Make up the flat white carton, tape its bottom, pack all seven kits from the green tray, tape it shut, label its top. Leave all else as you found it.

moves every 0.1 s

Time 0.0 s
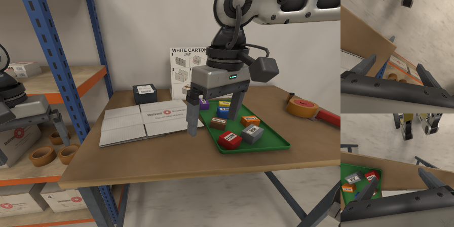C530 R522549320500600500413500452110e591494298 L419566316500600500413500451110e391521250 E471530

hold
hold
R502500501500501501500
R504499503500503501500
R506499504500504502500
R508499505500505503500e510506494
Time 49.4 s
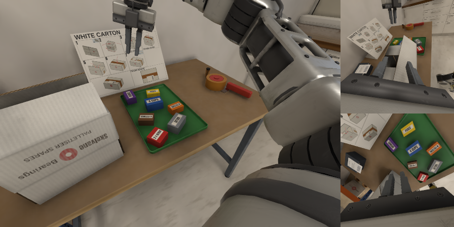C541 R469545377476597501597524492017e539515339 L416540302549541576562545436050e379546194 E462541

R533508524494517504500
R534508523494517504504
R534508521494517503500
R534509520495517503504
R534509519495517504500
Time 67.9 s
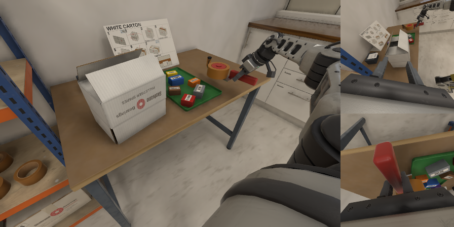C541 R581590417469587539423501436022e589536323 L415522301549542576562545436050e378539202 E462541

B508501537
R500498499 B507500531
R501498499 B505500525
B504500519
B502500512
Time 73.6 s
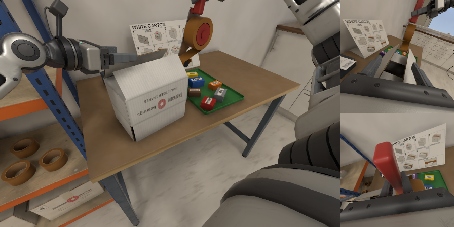C541 R520512410440550563578518560022e585527326 L466539361562524574576500436082e406548256 E462541

hold
hold
hold
R503510501498501502500 L500514500
R504522502497501504500 L501527500500501500497
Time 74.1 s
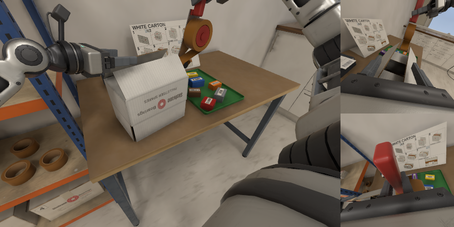C541 R520514410439549563578519560022e586527326 L465541361562524574577500436082e406549256 E462541

R504527502497500504500 L501532501
R502523500497500503500 L500530500500500500497
R500519499497500502500 L500531499
R499517499498500502500 L500530500499500500494
R497513497 L500526500
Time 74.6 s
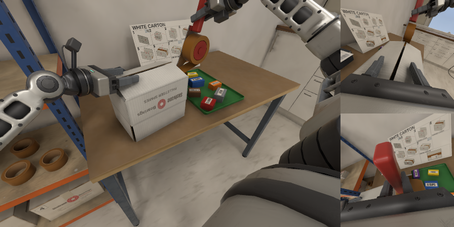C541 R521527410436548560576527559022e591531322 L466557361563522574576500435070e408559254 E462541

R496507496 L500520500
R492502494 L499514500
R489501492
R488500491
R489499492
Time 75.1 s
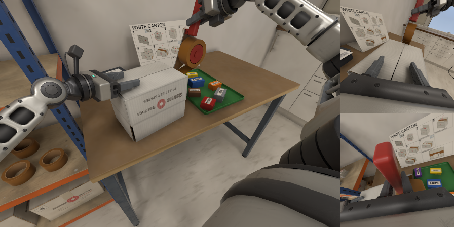C541 R517529407438548561577525559022e591531321 L466559361563522574576500435070e409562253 E462541

R491498494
L499508500
R497498498
R498497498
hold
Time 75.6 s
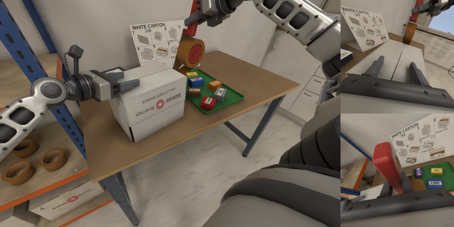C541 R515528406438549561577525559022e591531321 L466559361563522574576500435070e409562253 E462541

hold
hold
R495491497500500501500
R492484495501500498500
R490480493502500497500
R490481493502499497500
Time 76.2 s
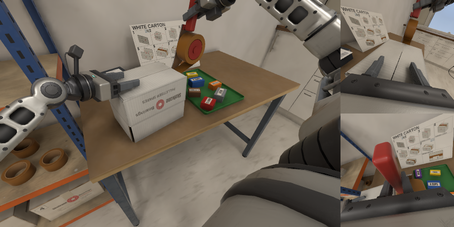C541 R513523404440550563578519559022e589530323 L466559361563522574576500435070e409562253 E462541

R489481492503499497500
R486482490505500495500
R481482486508500491500
R478483484509500488500e488490508
R476485482510499487500e485487509
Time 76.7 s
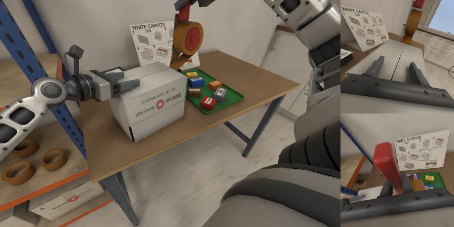C541 R505515398449550569580498561022e584527327 L466559361563522574576500435070e409562253 E462541

R475488481511499487500
R474492481511500487500
R474497481511500486500
R473501480511500485500
R472503479511500486500
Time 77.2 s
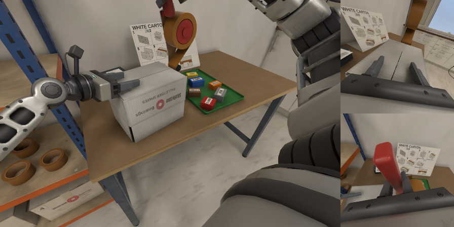C541 R491511387462547579574465557022e574521333 L466559361563522574576500435070e409562253 E462541

R471506478512500486500
R471508478511499486500
R474509480508499489500
R477508483504500494500e478491505
R477508483502500497500e478491504
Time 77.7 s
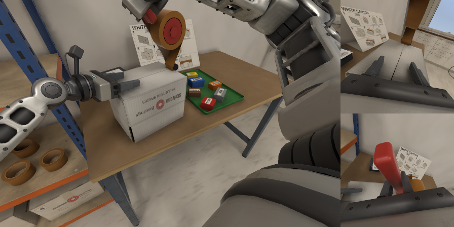C541 R477515376472539587563439548022e560517337 L466559361563522574576500435070e409562253 E462541

R475507482500500498500 L499507500498500501497
R473507481500500499500 L500506500
R473506481500500500500 L500503500498500501488
R477505484 L500498498499500502500
R482504488499500501500 L501493496501501504490
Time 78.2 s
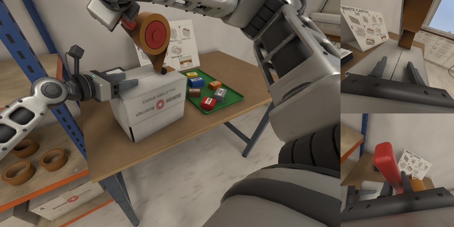C541 R464517366474537589560434546022e545513338 L466559361563523574576500435055e408561253 E462541

R487504492 L502490494505502508500e492490498
R491504494 L503493493509502512491e491491497
R493504495498500501500 L502496493511502514500e491493495
R493504496 L502496493511503514491
R493503496 L503497492511503514500
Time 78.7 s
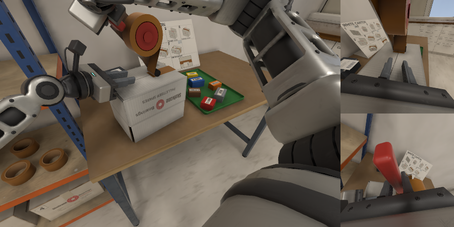C541 R458517362474537589559433545022e539511338 L467556357561525576571527435027e404557251 E462541

R494504496 L502497492511502514490
R493504496498500501500 L503497492511502515500
R493504496 L502497492512503515496
R493504496 L502499493512503514500
R493504495498500501500 L503501494512502513497
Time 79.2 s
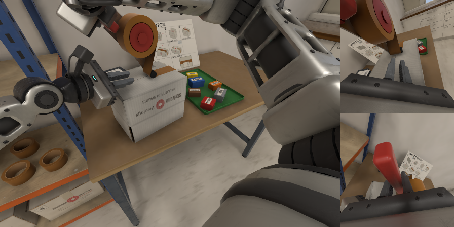C541 R455517359474537589559432545022e534510338 L468554353557523578556558441013e400555249 E462541

R493504495e495495498 L503503495512501513500
R492504495498500501500e495493497 L502504495513501513500
R492504496e495493497 L502504494513502513500
R492504496499500501500e495494497 L502503495513502512497
R493504495e495494497 L502503495513501512500
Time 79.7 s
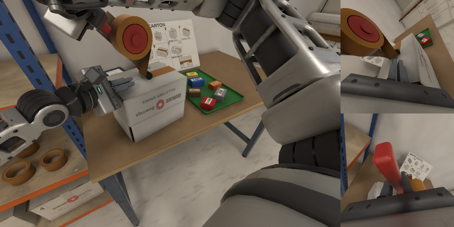C541 R451518356475536590557431543022e530506336 L469556350555517582538582458003e399558246 E462541

R492504495e495494497 L502504495512501513495
R490504494498500501500 L502505495511501512500
R488504492499500500500 L502507496510501509500
R482506487500500499500e481491491 L501510498506501505500
R476508482501500498500e474486485 L500512499
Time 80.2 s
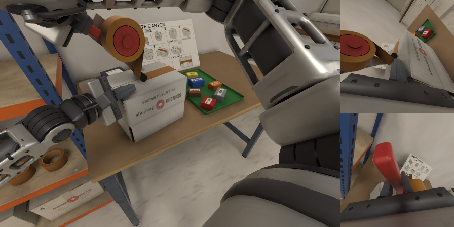C541 R444519351476534591555428542022e523502332 L470559347553511584520594474000e399564243 E462541

R471511478502499496500e468484480 L500511500
R470514478503499495500e465484475
R469515478504500495500e463487472
R469515478504500494500
R469514478504500494500e463502474
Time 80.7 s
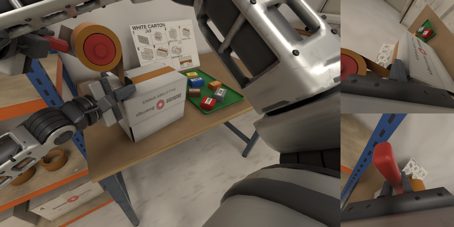C541 R428525339480528594545417534022e503495319 L471559347554510584520595476000e400564243 E462541

R470514478504500494500e466501470
R473512480503499495500e471502472
R477510483502499496500
R481509487501500497500
R485509489501500498500
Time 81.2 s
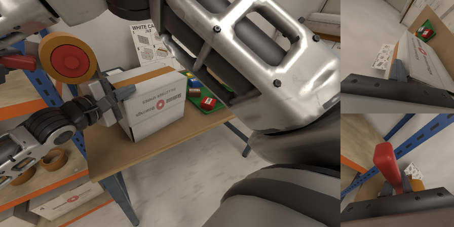C541 R416530329483523596536411528021e487498305 L471559347554510584520595476000e400564243 E462541

R494506497
R503507503
R509508508
R511509509502500498500
R510512509
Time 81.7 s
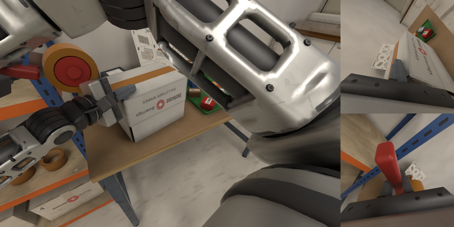C541 R416536329482523596536411528023e487500306 L471559347554510584520595476000e400564243 E462541

R507516506
R505519505
R505517505501501498500
R510503509498501502500
R515487513494501507500
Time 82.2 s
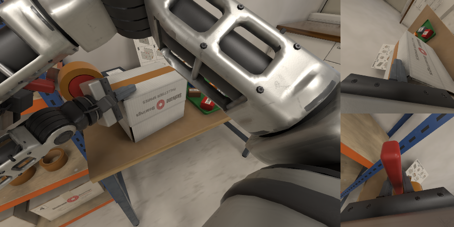C541 R418544331481525595539413531024e488502310 L471559347554510584520595476000e400564243 E462541

R518479515492500510500
R518479515492500511500
R517479514492501511500
R516479514492501511500
R516480514491501511500
